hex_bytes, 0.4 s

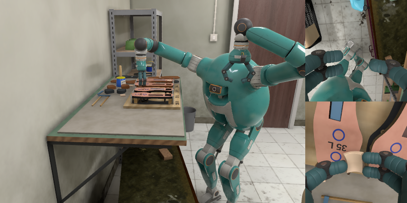R -69 363 1347, -1 100 -1, 19 -1 -98, 20, tips 0 -21 130, 12 16 131, -12 16 131. L 372 267 1028, 0 100 0, -98 0 21, 35, tips 0 27 130, 12 -26 131, -12 -26 131. Base. Camera 466, 0 33 95, 100 1 0

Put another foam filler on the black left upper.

C1782C8217FE8019EEDB38008008008007F3802800800800800800800800800800B8E800800800800800800800800800800800800
